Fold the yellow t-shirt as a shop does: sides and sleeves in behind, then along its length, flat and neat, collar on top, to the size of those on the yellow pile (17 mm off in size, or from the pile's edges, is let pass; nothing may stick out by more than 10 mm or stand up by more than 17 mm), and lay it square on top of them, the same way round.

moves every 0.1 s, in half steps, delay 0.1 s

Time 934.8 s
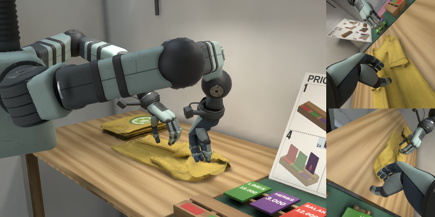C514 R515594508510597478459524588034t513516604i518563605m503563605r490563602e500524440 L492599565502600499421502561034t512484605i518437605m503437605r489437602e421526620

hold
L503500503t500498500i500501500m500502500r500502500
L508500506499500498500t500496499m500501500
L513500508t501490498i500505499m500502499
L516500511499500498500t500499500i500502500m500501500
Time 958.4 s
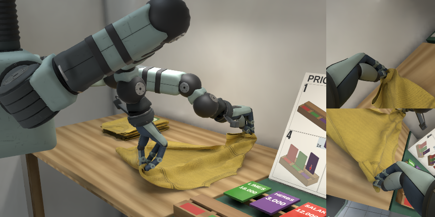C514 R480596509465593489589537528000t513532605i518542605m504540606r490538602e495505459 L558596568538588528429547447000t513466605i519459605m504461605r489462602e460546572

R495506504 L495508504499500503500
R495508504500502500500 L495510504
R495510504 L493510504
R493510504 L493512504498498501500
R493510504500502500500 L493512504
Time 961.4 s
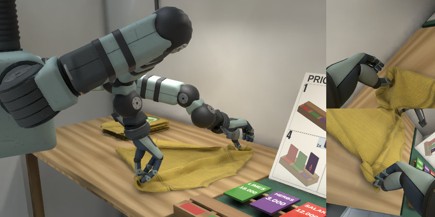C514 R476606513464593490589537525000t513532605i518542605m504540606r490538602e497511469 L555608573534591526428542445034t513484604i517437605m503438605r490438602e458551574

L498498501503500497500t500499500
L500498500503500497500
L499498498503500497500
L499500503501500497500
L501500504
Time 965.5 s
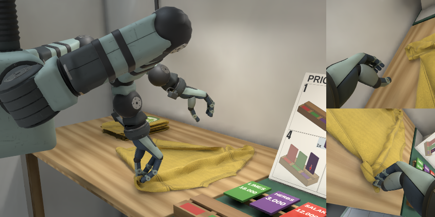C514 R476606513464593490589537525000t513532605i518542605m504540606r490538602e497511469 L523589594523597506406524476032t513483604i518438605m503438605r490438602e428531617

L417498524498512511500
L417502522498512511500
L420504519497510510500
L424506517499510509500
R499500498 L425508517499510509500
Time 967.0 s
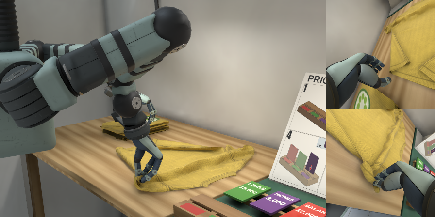C514 R476606513464593490589537525000t513532605i518542605m504540606r490538602e497511469 L475594605505600500400505496032t513483604i518438605m503438605r490438602e386533629

hold
L499498496
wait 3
L506500479
L511502463501500502500
L514506453e546502499
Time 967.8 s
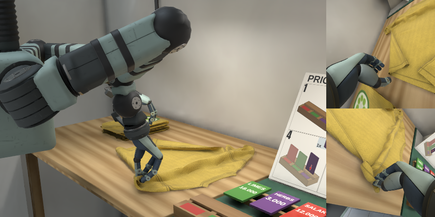C514 R476606513464593490589537525000t513532605i518542605m504540606r490538602e497511469 L476594603505600500400505497032t513483604i518438605m503438605r490438602e387533629

L516506448e552502497
L517508444501500502500
L516508442
L517510444
L517512444
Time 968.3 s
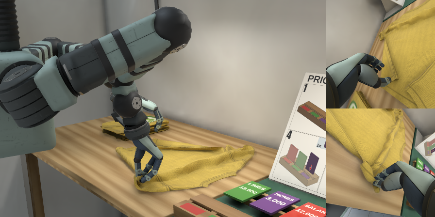C514 R476606513464593490589537525000t513532605i518542605m504540606r490538602e497511469 L481597589503600500400503496032t513483604i518438605m503438605r490438602e401532628

L514514449501500502500
L512514456
L511514465
L507516472
L505516484
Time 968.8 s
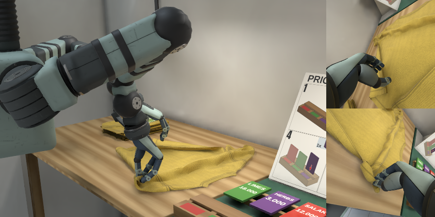C514 R476606513464593490589537525000t513532605i518542605m504540606r490538602e497511469 L485601577502600500400502496032t513483604i518438605m503438605r490438602e415531624

L501516491
L501518496
L501520497
L501518497500500500500
L499518496e503520501
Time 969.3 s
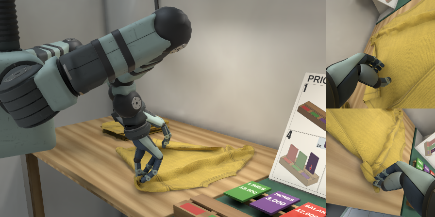C514 R476606513464593490589537525000t513532605i518542605m504540606r490538602e497511469 L486606575502600500400502496032t513483604i518438605m503438605r490438602e418533623

L499518496
L499516498
L499514498
L497512499
hold
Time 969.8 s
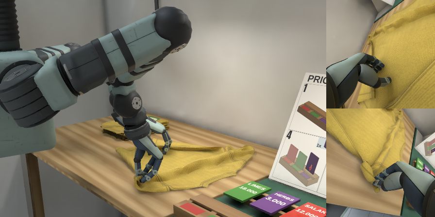C514 R476606513464593490589537525000t513532605i518542605m504540606r490538602e497511469 L486611575502600500400502496032t513483604i518438605m503438605r490438602e418537623

hold
hold
L496502501
L495502504
L492502507
L490502508t499501501
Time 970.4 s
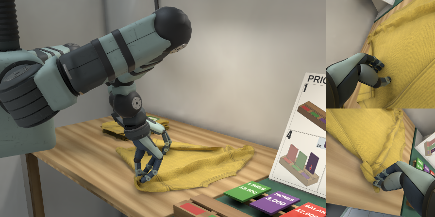C514 R476606513464593490589537525000t513532605i518542605m504540606r490538602e497511469 L485611576502600500400502496031t514482604i518438605m503438605r490438602e417538623

L491502510
L489502510t498502501m500501500
L489502510t498503500
L489502512
L487502513
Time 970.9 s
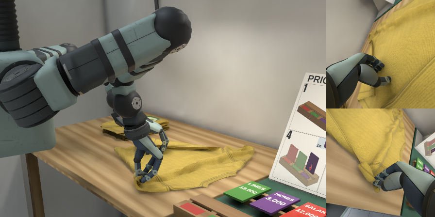C514 R476606513464593490589537525000t513532605i518542605m504540606r490538602e497511469 L483611578502600500400502496031t513482605i518438605m503438605r490438602e414538624

L487502513t498503500
L487502513
L487502511
L489502510
L489502510
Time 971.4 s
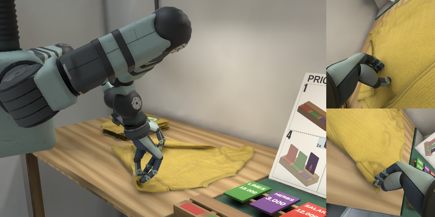C514 R476606513464593490589537525000t513532605i518542605m504540606r490538602e497511469 L481611582502600500400502496032t513483604i518438605m503439605r490438602e409538626

L489502510
L491502510
L492502509
L492502507
L491496505500498500500
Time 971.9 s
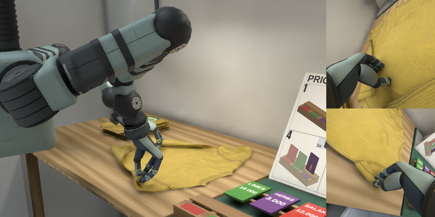C514 R476606513464593490589537525000t513532605i518542605m504540606r490538602e497511469 L479611584502600500400502496032t513483604i518438605m503439605r490438602e406538627

L491490503500496500500
L488482502500492500500
L486472503500490500500t500499500
L484464503500488500500t501499500
L482464504500486500500
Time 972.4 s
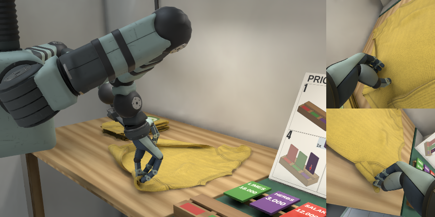C514 R476606513464593490589537525000t513532605i518542605m504540606r490538602e497511469 L476607585502600500401502490033t512484605i518438605m503439605r490438602e404536627

L482466504500486500500t501499500
L484470503503488501500
L488478502503492501500e499492498
L491484499500496500500
hold
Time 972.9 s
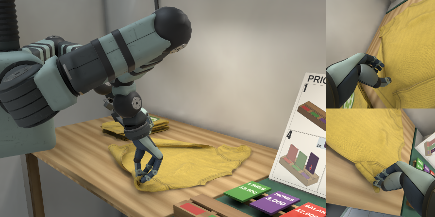C514 R476606513464593490589537525000t513532605i518542605m504540606r490538602e497511469 L472599587502600501402502480032t512483605i518438605m503439605r490438602e403531627

L497496499500498500500
hold
hold
hold
hold
L491502499501506502500t500497500i500501500r500501500
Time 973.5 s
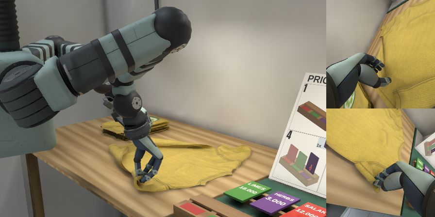C514 R476606513464593490589537525000t513532605i518542605m504540606r490538602e497511469 L472599587502600500402502479032t512483605i518438605m503439605r490438602e403530627

L483504499501514502500t501493499i500503500m500502500
L477506499501518502500t500498500i500501500m500501500
L473506501499520503500t500501500
L471506501499522503500
L471508501499524504500
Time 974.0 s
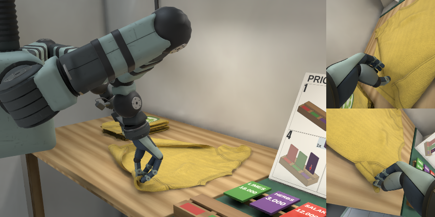C514 R476606513464593490589537525000t513532605i518542605m504540606r490538602e497511469 L467600587500600500400500493028t513481604i518440605m503440605r490439602e395533629

L470508499501524504500
L473508501501522502500
L477506499499518503500
L481504500499514503500
L489502499501508502500
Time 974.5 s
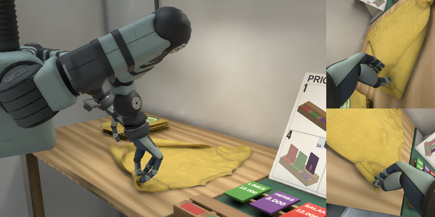C514 R476606513464593490589537525000t513532605i518542605m504540606r490538602e497511469 L460603588497600500401497513029t513482604i518439605m503440605r490439602e383536629

hold
L499498496
hold
hold
hold
Le506484498
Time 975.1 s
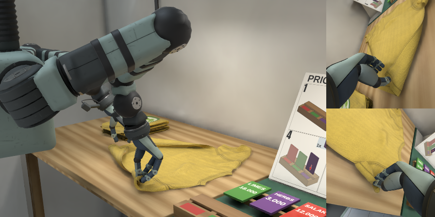C514 R476606513464593490589537525000t513532605i518542605m504540606r490538602e497511469 L459603588497600500401497515029t513482604i518439605m503440605r490439602e382536629

Le504474499
Le504474499
L499500498e506472498
Le509472497
Le509470497
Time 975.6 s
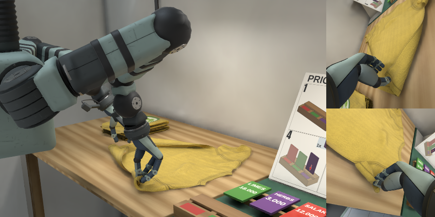C514 R476606513464593490589537525000t513532605i518542605m504540606r490538602e497511469 L459603588497600500401497515029t513482604i518439605m503440605r490439602e383530629

Le511464496
Le513458494
L500498500502502499500e518454490
Le520454489
Le523450486
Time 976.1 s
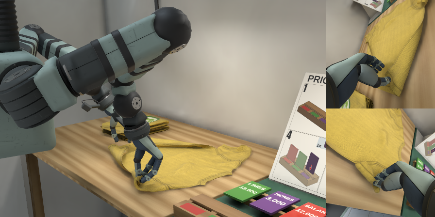C514 R476606513464593490589537525000t513532605i518542605m504540606r490538602e497511469 L459603588497600501401497516029t513482604i518439605m503440605r490439602e386520627

Le528446482
Le524454483
hold
hold
L497498499
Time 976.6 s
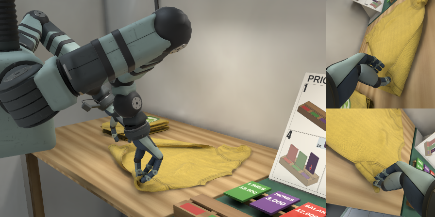C514 R476606513464593490589537525000t513532605i518542605m504540606r490538602e497511469 L459603588497600500401497516029t513482604i518439605m503440605r490439602e391509623

hold
hold
L499504498
L499508498
L499512498
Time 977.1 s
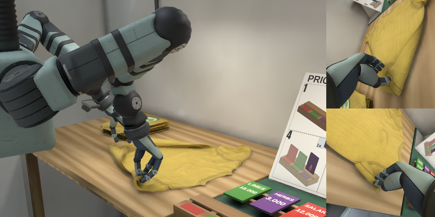C514 R476606513464593490589537525000t513532605i518542605m504540606r490538602e497511469 L459604588497600500401497516029t513482604i518439605m503440605r490439602e391509623

L501514497
L501514497
L501516497
L501516497
L501514497
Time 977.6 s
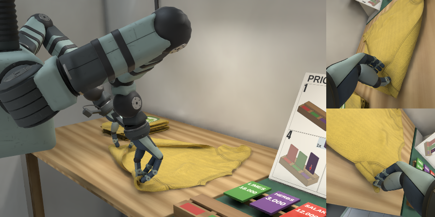C514 R476606513464593490589537525000t513532605i518542605m504540606r490538602e497511469 L459608588496600500401496516029t513482604i518439605m503440605r490439602e393512624

L499512498
L499508498
L499504498
hold
hold
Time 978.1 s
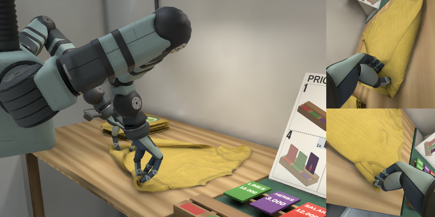C514 R476606513464593490589537525000t513532605i518542605m504540606r490538602e497511469 L460611588497600500401497516030t513482604i518440605m503440605r490439602e395514625

L496498499t500498500i500501500m500501500r500502500
Lt500495500i500504500m500505500r500505500
L493500498r500505500
L493500498t500496500i500505500m500505500r500505500
L494498500t500496500i500505500m500505500r500505500
L494498500t500496500i500505500m500505500r500505500
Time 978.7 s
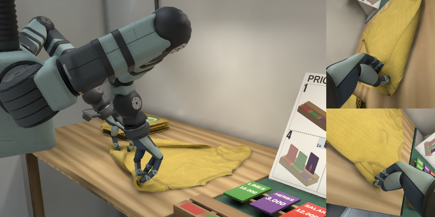C514 R476606513464593490589537525000t513532605i518542605m504540606r490538602e497511469 L459611588497600500401497516021t513478604i518443605m503444605r490444602e394514625

L493500498t500496500i500505500m500505500r500505500
L493500498t500496500i500505500m500505500r500505500
L493498498t500496500i500505500m500505500r500505500
L493500498t500496500i500505500m500505500r500505500
L494500500t500496500i500506500m500505500r500505500
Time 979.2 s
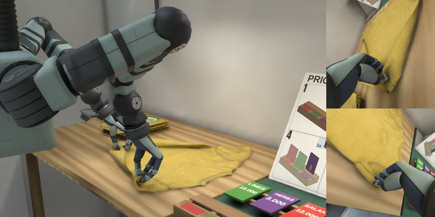C514 R476606513464593490589537525000t513532605i518542605m504540606r490538602e497511469 L457611589497600500401497516008t513472604i518450605m503452605r490451602e392514625

L494498500t500496500i500506500m500505500r500505500
Lt500495500i500507499m500506499r500506500
Lt500495500i500508498m500507499r500506500
Lt500493500m500507499
Lt500489496i499508497m500505497
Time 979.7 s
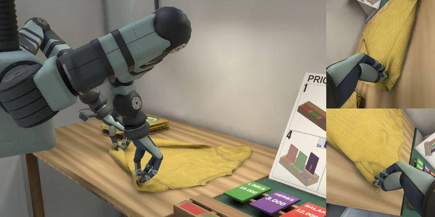C514 R476606513464593490589537525000t513532605i518542605m504540606r490538602e497511469 L456611589497600500401497516001t513470605i518455606m503456607r490459603e391515625

Lt502473488i497517492m501510494
Lt505460477i496524487m502515491
Lt506458475i496526486
hold
hold
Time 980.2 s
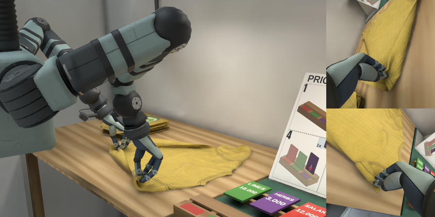C514 R476606513464593490589537525000t513532605i518542605m504540606r490538602e497511469 L456611589497600500401497516000t513468605i518456606m503458606r490461602e391515625

Li496526485m502515491
R499498498 L497500499500498500500
R503494501500498500500 L497498499501496502500
R506488504499496498500 L496496499501494504500
R506484506501494497500 L493492498501492504500
R507482508501492497500 L493490498501492504500
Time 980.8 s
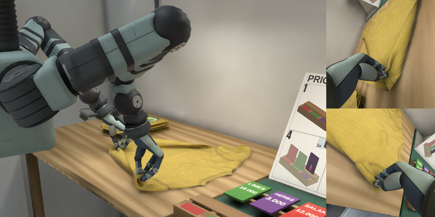C514 R477605514465593489589537526000t513532605i518542605m504540606r490538602e496510469 L456610589495600500401495513000t513468605i519456606m503458607r490461602e391514625

R510480509501492497500e499496492 L493490498502490506500
R512478511501492497500 L494490500500490506500
R512478511501490497500 L494488500500490506500
R513476513499490498500 L491488499500488506500
R513476513500488500500 L490488497502488506500
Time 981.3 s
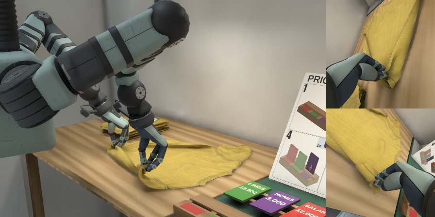C514 R480599517468594488588535534000t513532605i518542605m504540606r490538602e495507467 L454608589490599500401490504000t513468605i519456606m503458607r490461602e394509623

R515474514502488499500 L493488498501488504500
R515474514502488499500 L495488497499488504500
R516474516500488500500 L493490498500488506500
R516474516500488500500 L491490499500488506500
R517476513500486500500 L492490496499488504500
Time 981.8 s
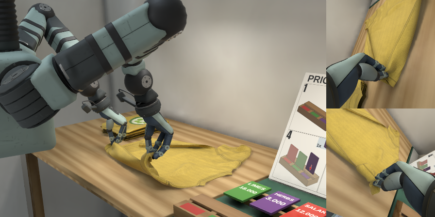C514 R485593522469594484583534543000t513532605i518542605m504540606r490538602e494504465 L452605589484599499401484493000t513468605i519456606m503458607r490461602e397503620

R515476512500488500500 L494490496499490504500
R515476512500488500500 L495490497499490504500
R515478512502488499500 L493492498499492503500
R513480513502490499500 L495492497501492502500
R510482509500492500500 L495492497501492502500
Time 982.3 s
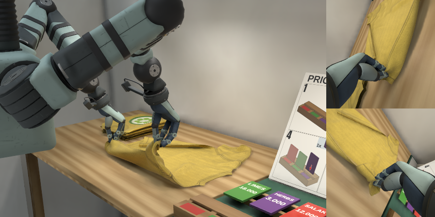C514 R489587526471594481578534553000t513532605i518542605m504540606r490538602e493502464 L450603589481598497403480483000t513468605i519457606m503458607r490461602e399499617

R508486506500492500500 L497494497501494502500
R505492503
hold
hold
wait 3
R501500496
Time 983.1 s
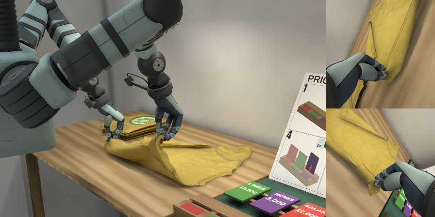C514 R491584528473594480575534557000t513532605i518542605m504540606r490538602e492501464 L450602589480598496404479479000t513468605i519457606m503458607r490461602e401497615

hold
R499500496
hold
hold
R503500501500496500500 L500498500498498501500
R506502504500494500500 L501498502499496503500
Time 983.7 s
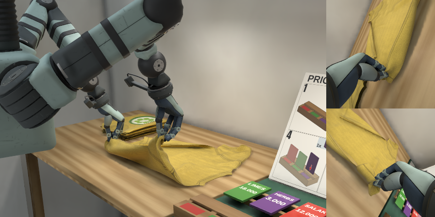C514 R492584527473594480575534557000t513532605i518542605m504540606r490538602e492501463 L450602589480598496404479479000t513468605i519457606m503458607r490461602e401497615

R509504508498492501500 L503500503499494504500
R511506509498490501500e507514508 L503502501499494504500
R513506508500490500500 L504502501499492503500
R513506508500490500500 L505500503499492503500
R514508510500488500500 L503500503499492504500
